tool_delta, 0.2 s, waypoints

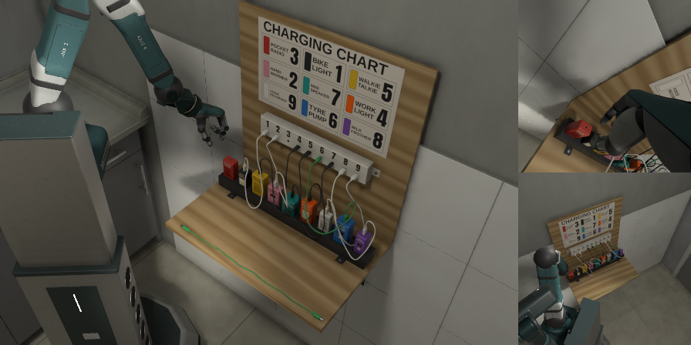R -130 947 1189, 14 98 -17, 78 0 63, 15, tips 15 26 124, 15 67 126, 7 44 74. Base. Camera 1989, 0 67 74, 100 0 0

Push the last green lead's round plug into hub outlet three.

R499500500499499500499t500500500i500500500m500500500 B419494586
